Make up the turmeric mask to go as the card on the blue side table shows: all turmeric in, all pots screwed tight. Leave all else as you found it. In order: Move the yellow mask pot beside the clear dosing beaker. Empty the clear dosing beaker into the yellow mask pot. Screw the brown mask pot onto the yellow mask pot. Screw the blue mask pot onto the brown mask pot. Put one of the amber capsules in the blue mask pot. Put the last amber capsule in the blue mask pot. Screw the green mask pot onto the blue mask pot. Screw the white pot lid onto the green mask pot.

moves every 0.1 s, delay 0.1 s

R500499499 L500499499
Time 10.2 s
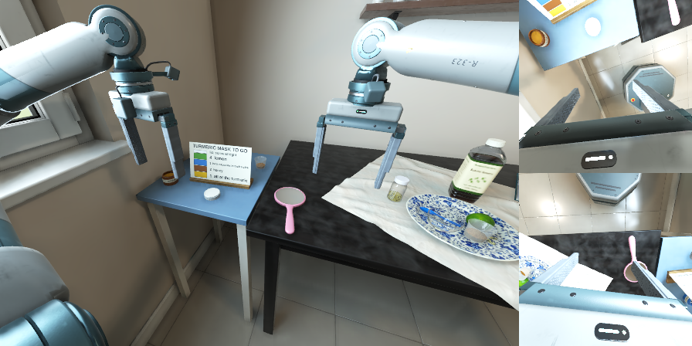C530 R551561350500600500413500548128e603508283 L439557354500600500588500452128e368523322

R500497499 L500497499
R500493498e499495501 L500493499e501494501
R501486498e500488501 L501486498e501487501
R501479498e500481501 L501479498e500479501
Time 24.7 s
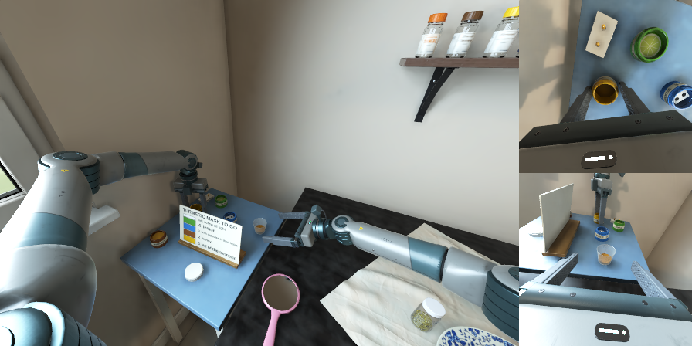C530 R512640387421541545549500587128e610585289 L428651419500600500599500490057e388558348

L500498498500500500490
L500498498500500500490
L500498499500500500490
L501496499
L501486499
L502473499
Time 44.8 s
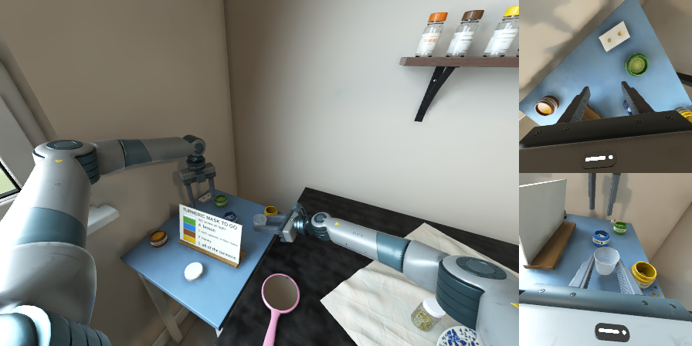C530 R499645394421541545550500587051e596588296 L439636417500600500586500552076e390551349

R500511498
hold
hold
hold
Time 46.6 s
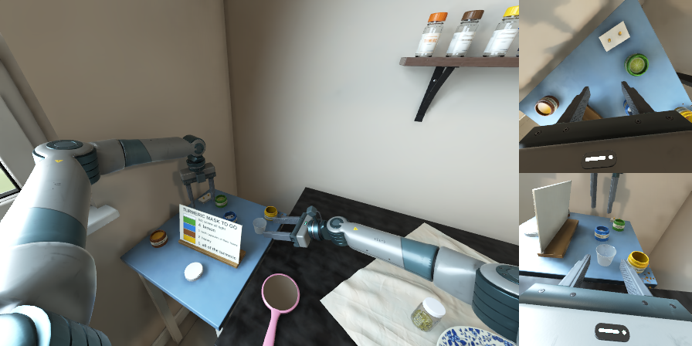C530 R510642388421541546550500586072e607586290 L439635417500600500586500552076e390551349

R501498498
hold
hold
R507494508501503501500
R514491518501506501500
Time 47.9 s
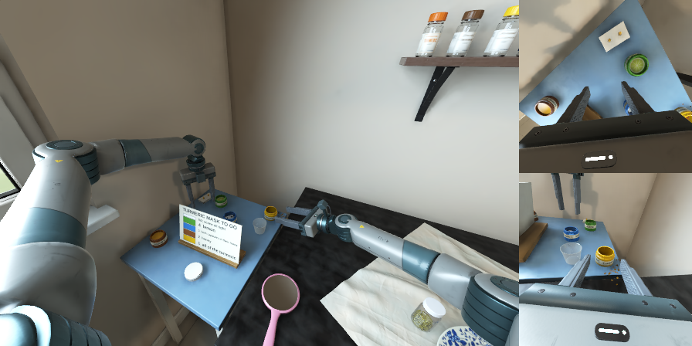C530 R524641405429535562566500575072e606592289 L439636417500600500586500552076e390551349

hold
R494503504e487503506 L490498488500494500500
R487507509e476508510 L479498476500489500500
R482510512e469510512 L466499463500482500500
R481510513 L458499455500479500500
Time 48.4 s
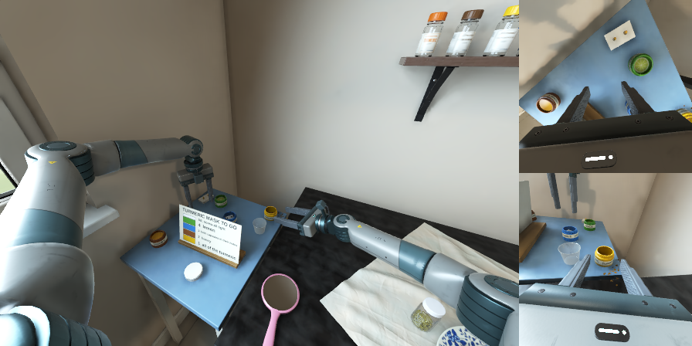C530 R521643407429534562566500575072e600594291 L434636412500600500581500559076e382552343

R483511513 L455498450500476500500
R483511513 L454498449500476500500
R485510513 L454498449499475500500
R485509512 L455499450499476500500
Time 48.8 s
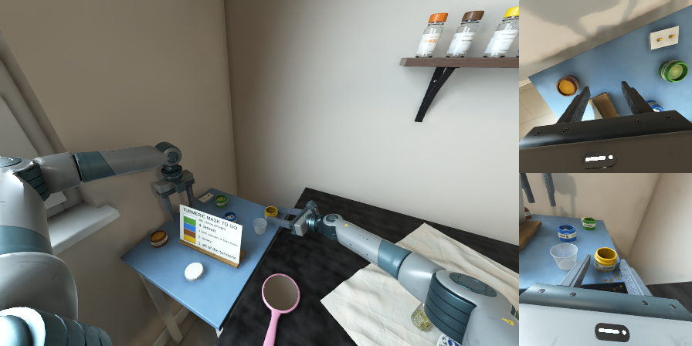C530 R515647413429534562566500575072e589598295 L418636395500600501561500579076e365556326

R490506507 L460499455499478500500
R495502503 L468499463500483500500
L480499477500489500500
L491498489
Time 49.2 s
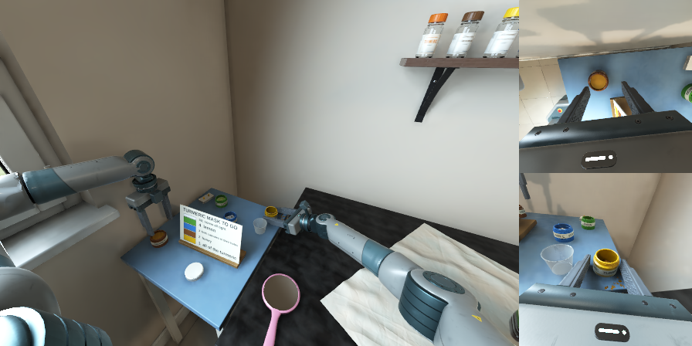C530 R512650416429534562566500575072e583599296 L406636382500600500540500591076e356560313

L498499496
hold
hold
hold
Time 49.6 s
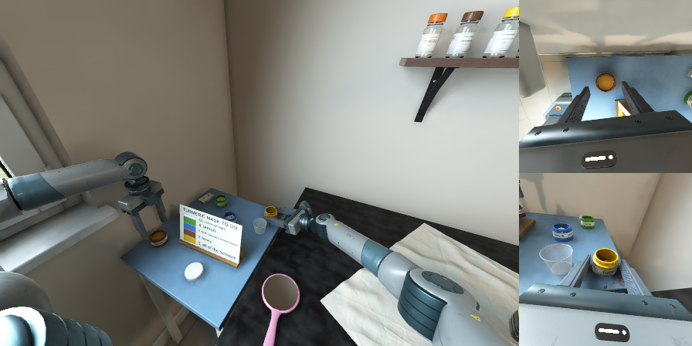C530 R512650416429534562566500575072e583599296 L403636379500600500536500593076e354561309

hold
R501498498500500500460 L501507500
R501499498500500500460 L501516500
R501499498500500500460 L500524500
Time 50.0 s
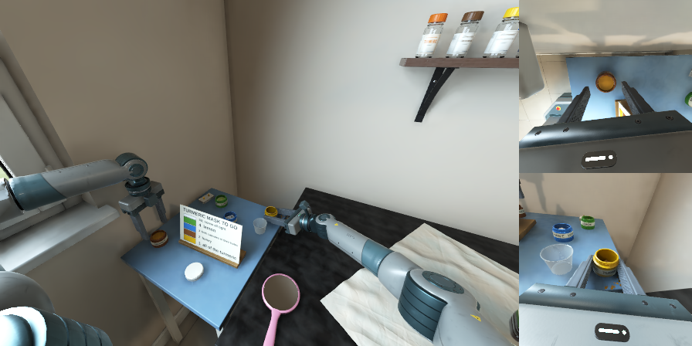C530 R512650416429535562566500575056e583599296 L404637380500600500536500593076e355561310

R500499499500500500490 L500525500
R500499499500500500490 L500524499
R500499499500500500490 L500521499
L500513499
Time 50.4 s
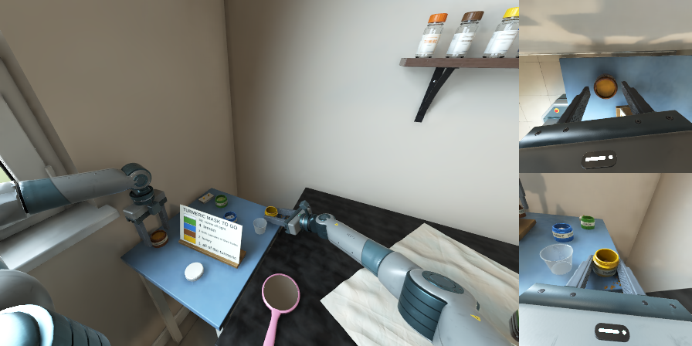C530 R512650416429534562566500575056e583599296 L403647380500600500536500593076e356561312

hold
L501500499
hold
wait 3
L500499499500500500460
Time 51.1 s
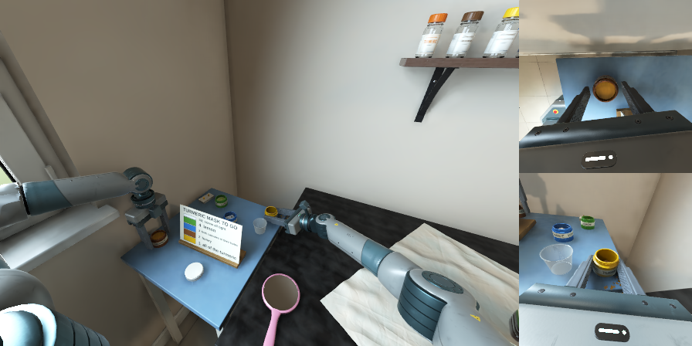C530 R512650416429534562566500575056e583599296 L404649380500600500536500593076e356561312

L500499499500500500460
L500499499500500500460
L500499499500500500490
L500499499500500500490
L500499499500500500490
L501492499
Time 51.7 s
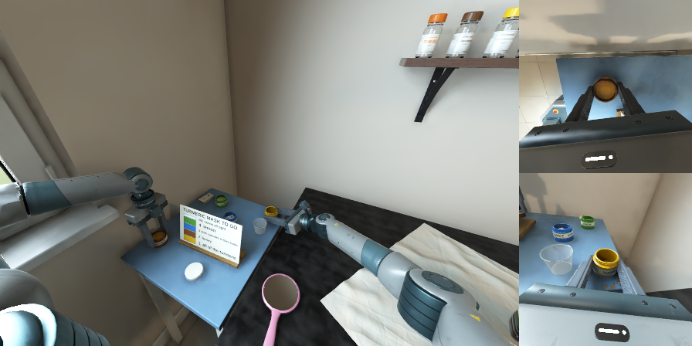C530 R512650416429534562566500575056e583599296 L403649380500600500536500593056e356561312

L501479499
L502463497500499500500
L504450494500498500500e498501494
L507443489500497500500e497502493
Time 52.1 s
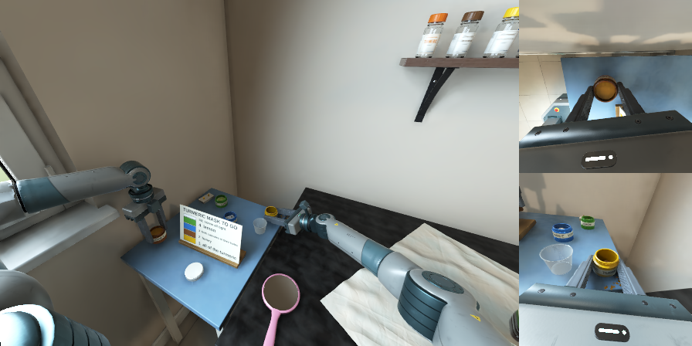C530 R512650416429534562566500575056e583599296 L404641380500600500536500593056e355560311

L510439486500496500500e499502497
L514438485500495500500
L520439487499494500500
L531445492499494500500
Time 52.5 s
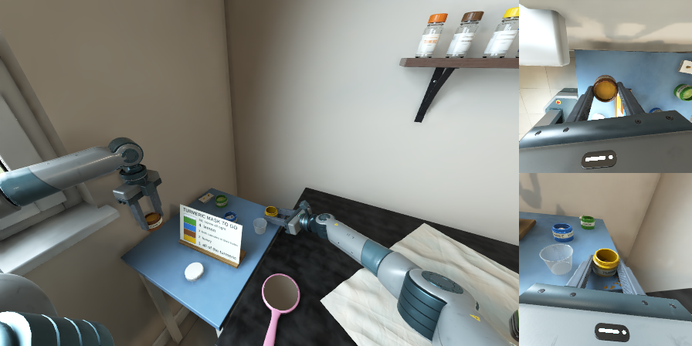C530 R512650416429534562566500575056e583599297 L408617375500600501530499595056e354561309

L543454498499494501500
L553465505499494501500
L559475510500494500500
L562484514500494499500
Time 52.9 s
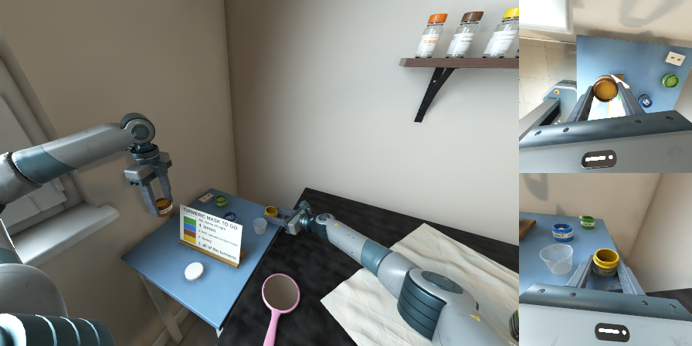C530 R512650416429534562566500575056e583599297 L423605375499600500523500597056e360556318

L563490516500494499500e538477544
L563495518500494499500e543476544
L562498520501494500500
L562502521501495500500
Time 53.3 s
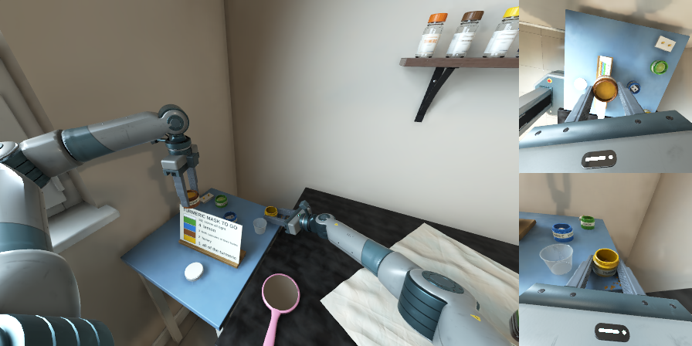C530 R512650416429534562566500575056e583599296 L445602381500600499516501599056e373547334

L561506522501495499500
L560510523501495499500
L559513524501495499500
L557517525501495500500e555495531
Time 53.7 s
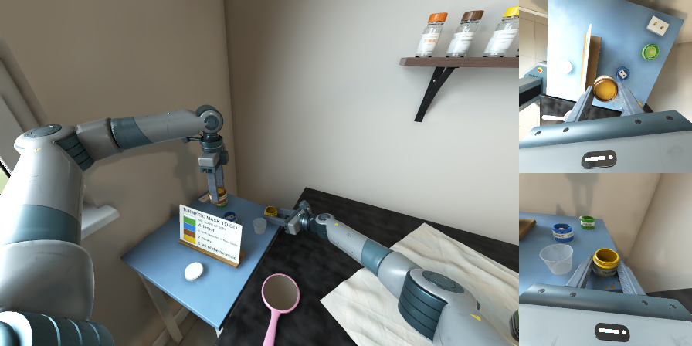C530 R511650416429534562566500575056e583599296 L466604390500600499509501600056e390542348

L556520526501494500500
L554522528501494499500
L552525528501495499500
L550527529501495499500
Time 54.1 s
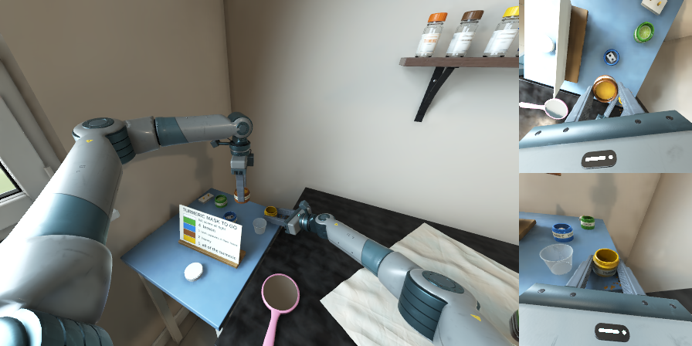C530 R511650416429534562566500575056e583599296 L488613401500600499502501600056e414542360

L549530530501495500500
L544529528501495500500e555515514
L537527525501496500500e549514510
L526519518502497499500
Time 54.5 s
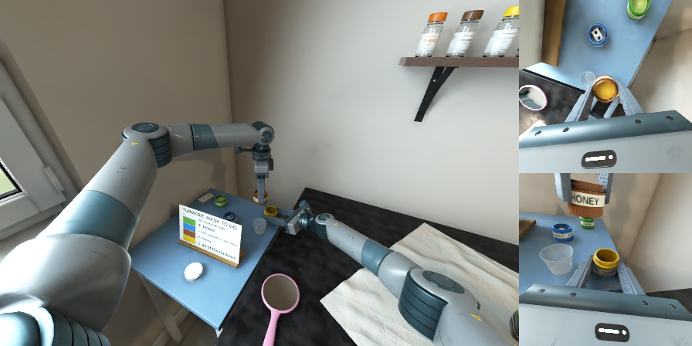C530 R511650415429534562566500575056e583599296 L505624410499600499496501600056e433547365

L513510510
hold
L500499500
hold
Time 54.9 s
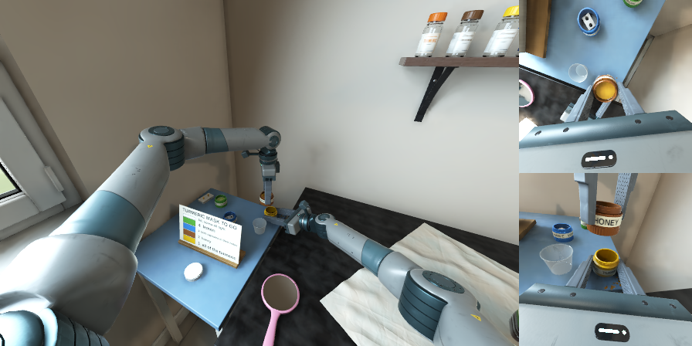C530 R511650415429534562566500575056e583599296 L508627413500600500494500600056e437548366

hold
L506506500500493501500
L511514501500487500500
L514522501500485500500
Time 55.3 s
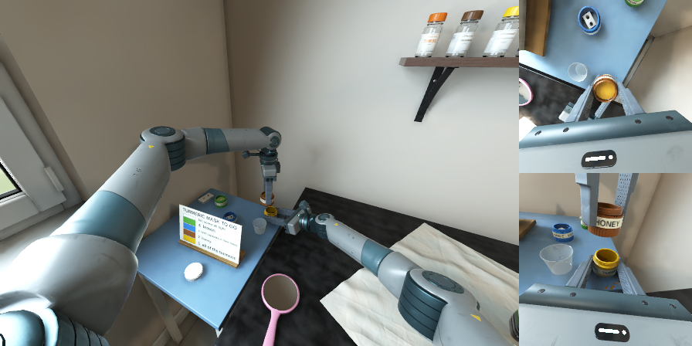C530 R511650416429534562566500575056e583599296 L510629414500600500487500599056e440550366

L512524501500488500500
L507523500500493500500
L503519499
L501515498501499500500
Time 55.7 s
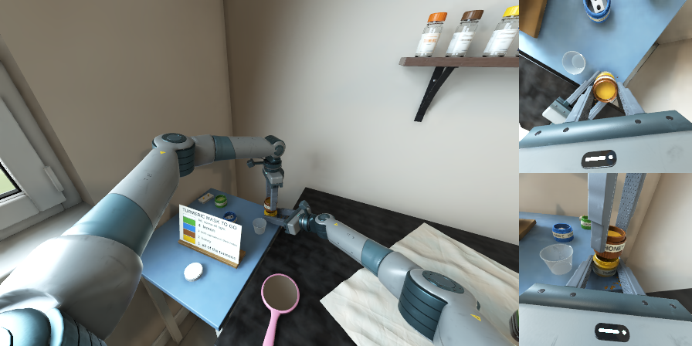C530 R511650415429534562566500575056e582599296 L513637414500600499477501597056e443555366

L501511499
L501506499
L500503499
L500501499500500500500
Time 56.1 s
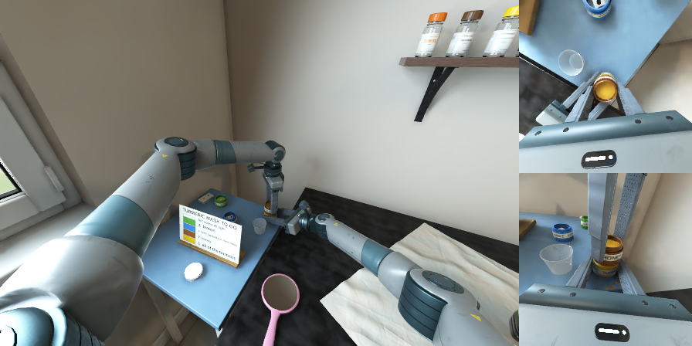C530 R511650416429534562566500575056e583599296 L513640414500600500476500597056e444556367

hold
hold
hold
L500501499500522500500e504501500
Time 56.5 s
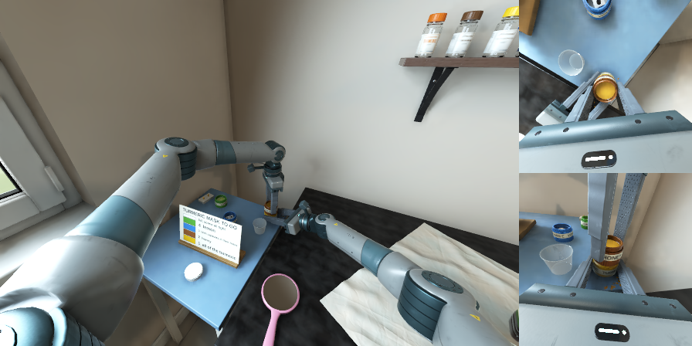C530 R511650416429535562566500575056e582599296 L513640414500600500476500597056e444556367

L500501499500545500500
L500501498500562500500
L500501499500566500500e503506501
L500501499500567500500
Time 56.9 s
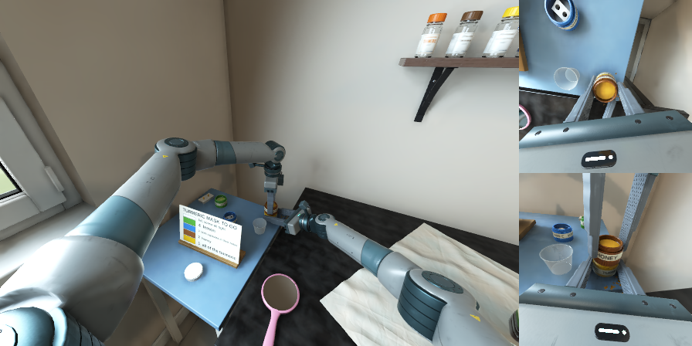C530 R511650416430534562566500575056e582599296 L513641414500600500538500593056e444557367

L500501499500567500500e503503501
L500501499500567500500
L500501499500567500500
L500501499500567500500e503504500
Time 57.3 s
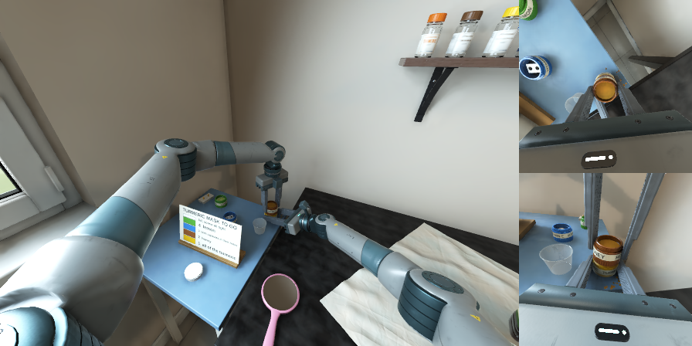C530 R511650416429534562566500575056e582599296 L513641414500600500593500536056e443558367

L500501499500567500500
L500501499500567500500
L500501499500566500500e505504501
L500501499500566500500
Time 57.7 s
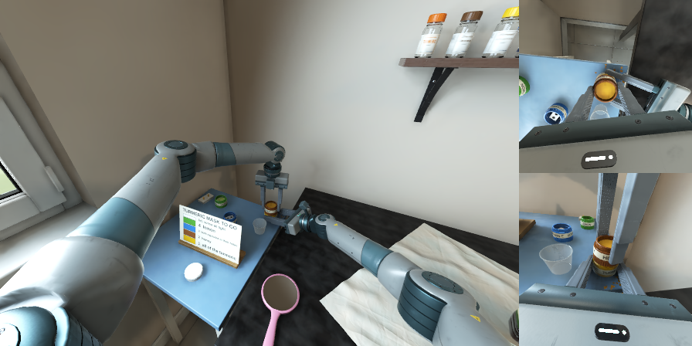C530 R511650416430534562566500575056e582599296 L513641414500600500594500466056e443558367

L500501499500567500500
L500501499500567500500e503504500
L500501499500567500500
L500501499500567500500
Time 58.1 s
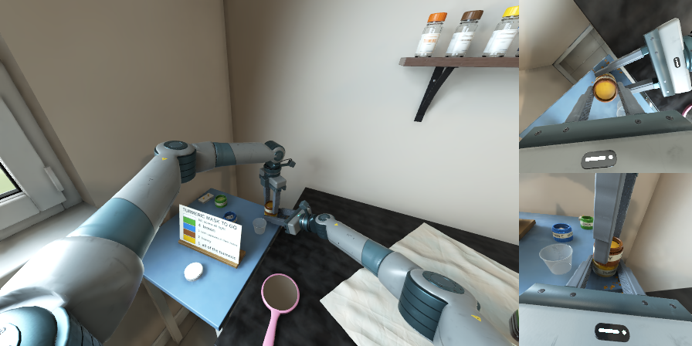C530 R511650416430534562566500575056e583599296 L513641414500600500540500408056e443559367

L500501499500567500500e504503500
L500501499500567500500
L500501499500567500500
L500501498500567500500
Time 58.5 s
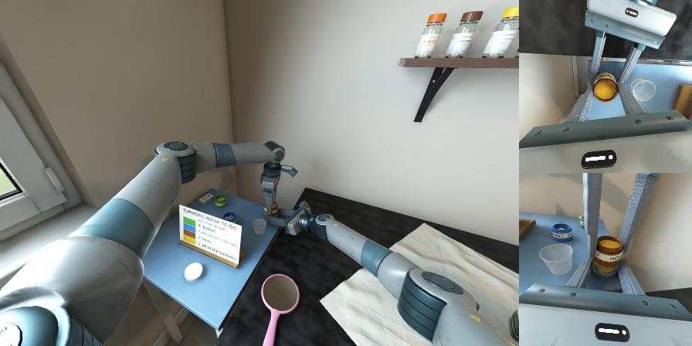C530 R511650416429534562566500575056e582600296 L513641414500600500461500408056e443560367

L500501498500567500500e503502500
L500501498500567500500
L500501498500567500500
R500499498 L500501498500567500500
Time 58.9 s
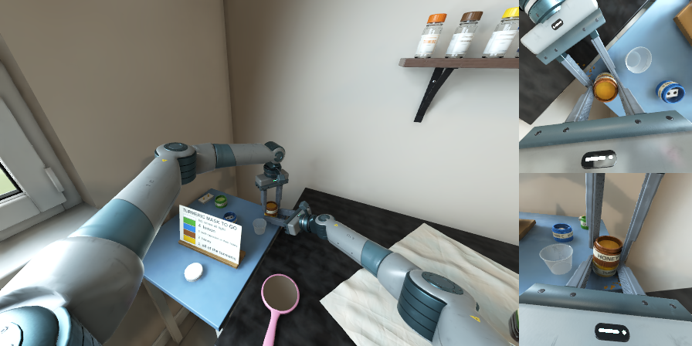C530 R511650416429534562566500575056e582600296 L513641414500600500406500466056e443560367

L500501498500567500500e505504501
L500501498500567500500
L500501499500563500500
L500501499500544500500
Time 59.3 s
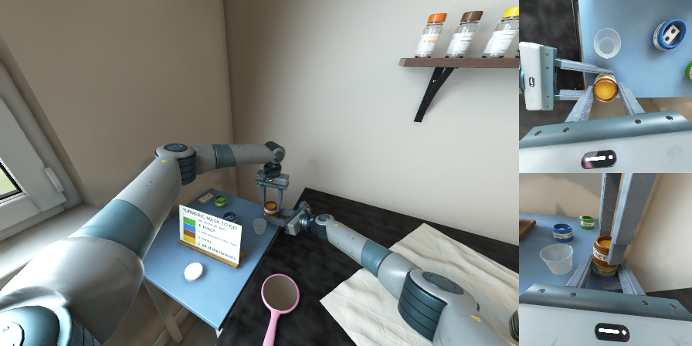C530 R511650416429534562566500575056e582600296 L513641414500600500410500545056e443561367

L500501499500523500500
hold
hold
hold
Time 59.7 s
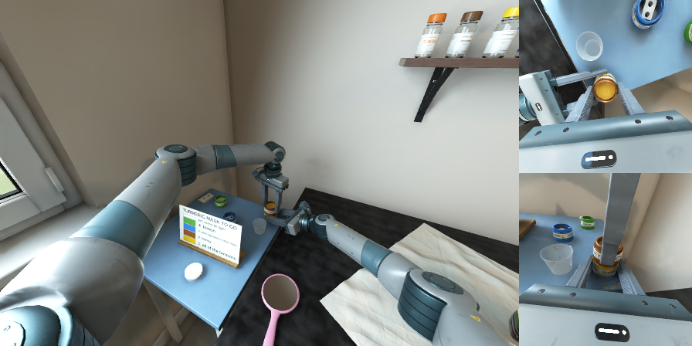C530 R511650416429534562566500575056e582600296 L513641414500600500427500568056e443561367

L500501499500500500512
hold
hold
hold
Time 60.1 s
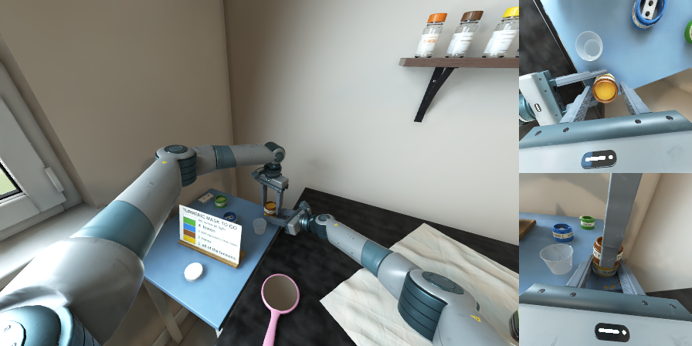C530 R511650415429534562566500575056e582600296 L513642414500600500427500568068e443562366

L500498498
hold
L500498499500497500500
L500498499500483500500e504497500
L500498499500466500500
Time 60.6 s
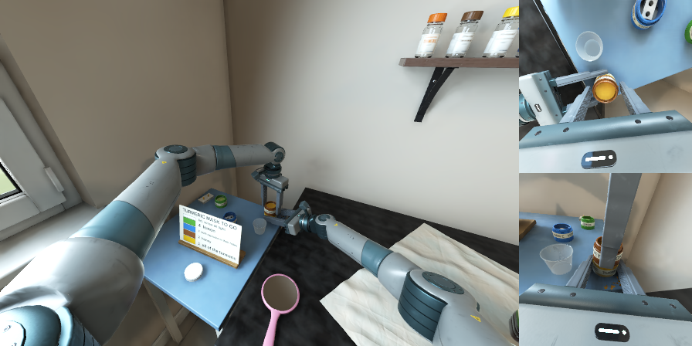C530 R511650415429534562566500575056e582600296 L513642414500600500425500567068e443561366

L500498498500454500500
L501498498500449500500
L500498499500448500500e505500501
L500499499500451500500
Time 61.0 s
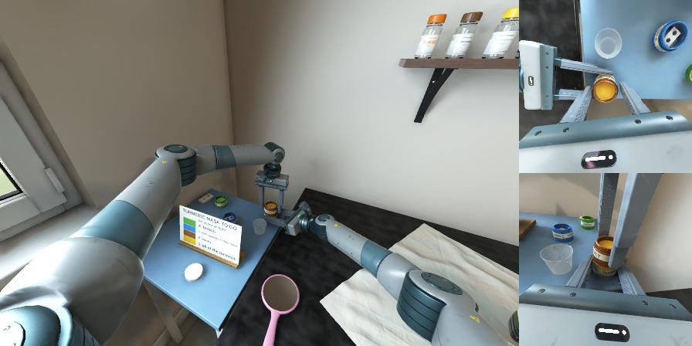C530 R511651415429534562566500575056e582600296 L513642414500600500403500526068e443561366

L500499499500466500500
hold
hold
hold
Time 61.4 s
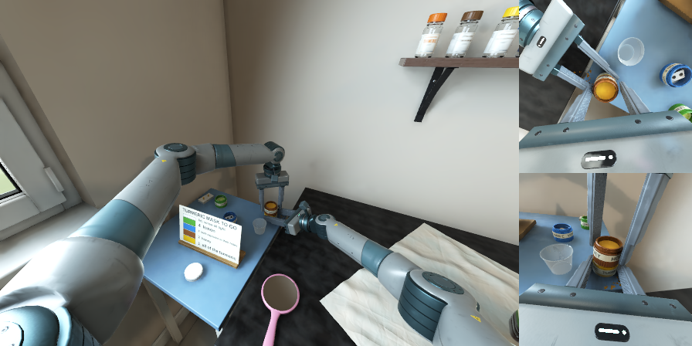C530 R511650415429534562566500575056e582600296 L513642414500600499402500480068e443560366

hold
L500498498501500501460
L500498498501500501460
L501498499500500500460
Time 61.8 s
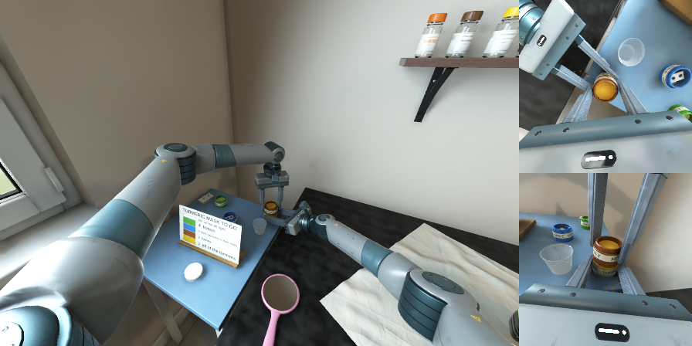C530 R511650415429534562566500575056e583600296 L513642414500600500402500480057e443560366

L500498499500500500490
L500498499500500500490
L500499499500500500490
L500499499500507500500
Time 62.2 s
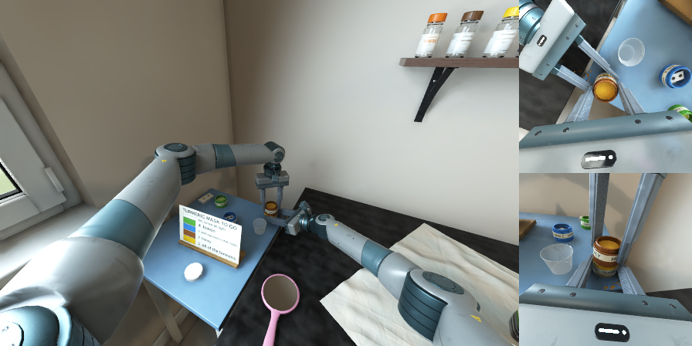C530 R511650415429534562566500575056e583600296 L513642414500600500402500480057e443560366

L500499499500520500500
L501499499500531500500
L501499499500537500500e505500500
L501499498500539500500
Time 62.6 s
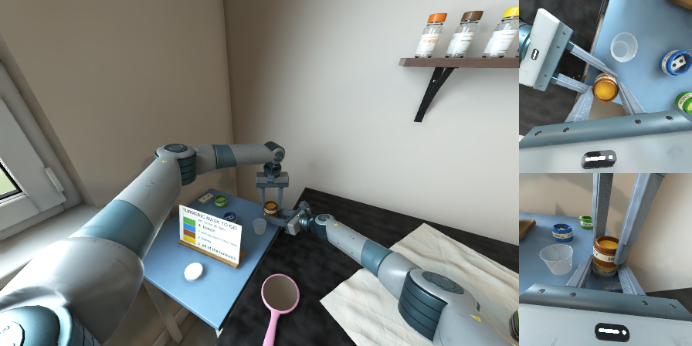C530 R511650416430534563567500574056e583600296 L513642414500600500400500510057e443561367

L500499498500540500500
L500499498500541500500
L500499498500542500500
L500499498500536500500
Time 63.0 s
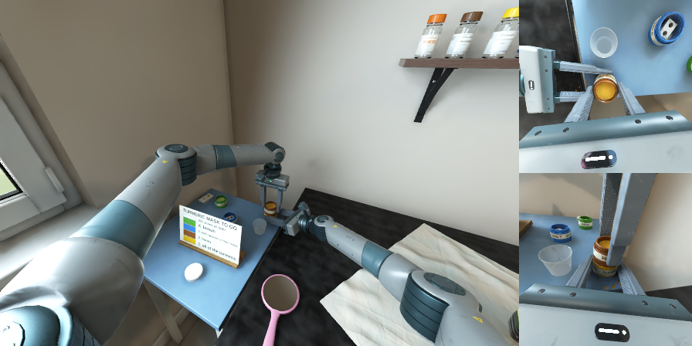C530 R511650416432534564569500573056e583600296 L513642414500600500415500552057e443561367

L500500498500524500500
hold
hold
hold
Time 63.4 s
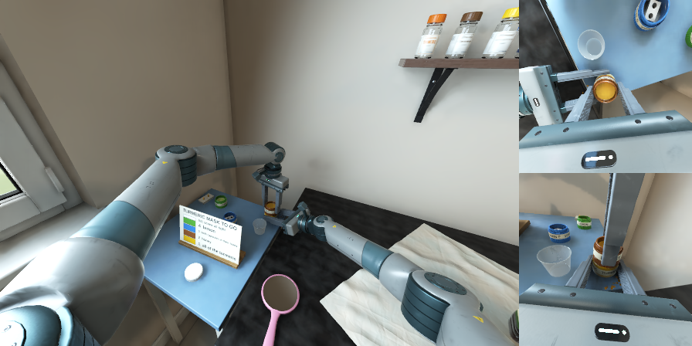C530 R511651416433534565570500572057e584600296 L513642415500600500424500565056e443562367

hold
L499500498500505500520
hold
hold
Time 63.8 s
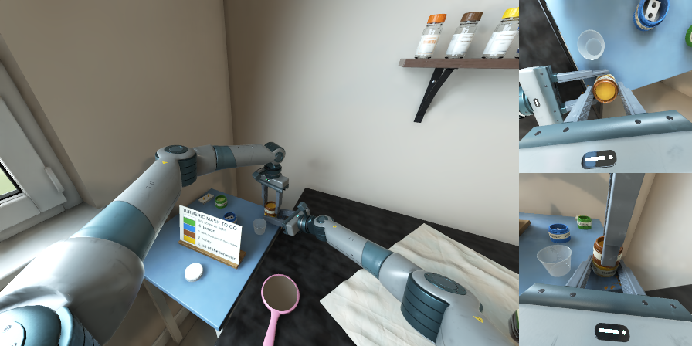C530 R511650416431534564568500573057e584600296 L513642414500600500425500566073e443562367

hold
L501496498500502500500
L501486498
L500473499500500500500e502486501
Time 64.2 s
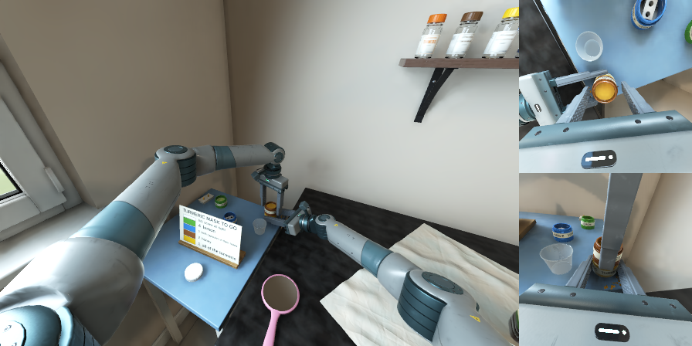C530 R511650415429534562566500575057e582600296 L513641414500600500427500568076e443561366

L499463499500495500500e501479500
L496459498500488500500e498480500
L488469496500472500500e490485499
L478483494500456500500
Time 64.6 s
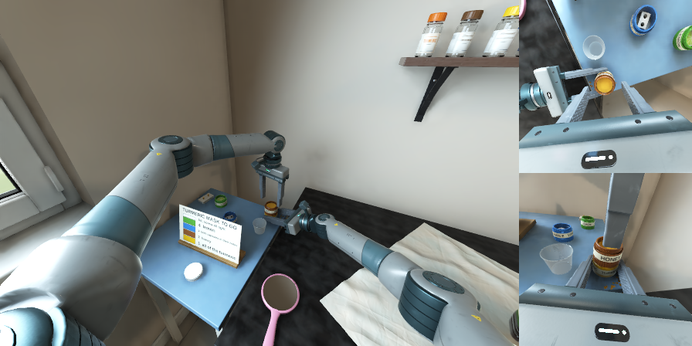C530 R511650415429534562566500575057e583599296 L512629414500600500421500561076e442555366

L470497493500443500500
L466502492500438500500
L464504491499436500500e470500495
L464505491499435500500
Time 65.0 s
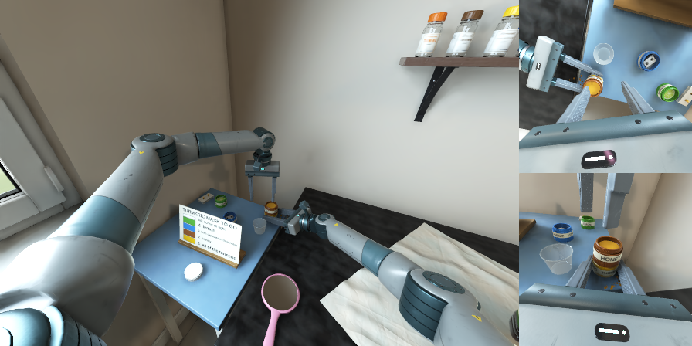C530 R511650415429534562566500575057e583599296 L500628412500600500401500488076e428553365

L464505491500435500500
L463506491500435501500
L463506491500435500500e471502492
L463507492499435500500e472502491
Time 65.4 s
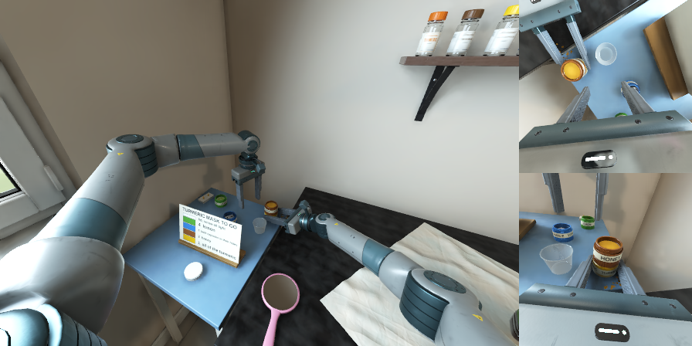C530 R511649415429534562566500575057e583599296 L487630409500600500440500420076e416553361

L464507492500435500500e472503490
L464509492500436500500e472505489
L466509491500438500500e474504489
L468509492499443500500e478503490
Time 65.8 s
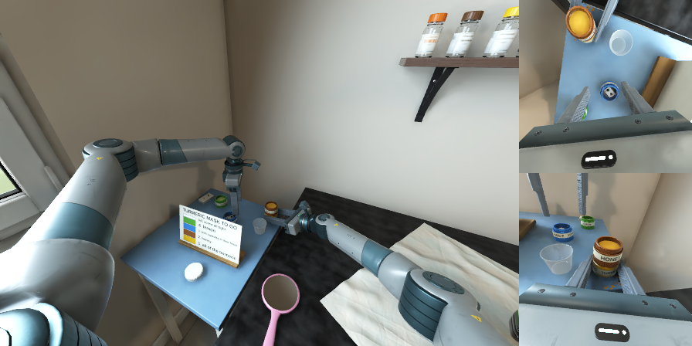C530 R511650415429534562566500575057e583599296 L474634407500600501515501401076e405554357

L478506494499460500500
hold
L498499498500494500500
hold
